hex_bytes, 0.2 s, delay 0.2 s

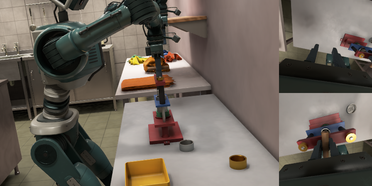R 56 232 1332, 1 100 0, 0 0 -100, 22. L 105 130 1627, 0 100 0, 1 0 -100, 42. Base. Camera 496, -2 22 97, 99 11 0

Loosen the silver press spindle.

7FD8037FC8008008009C38008008008008008009D9800800800
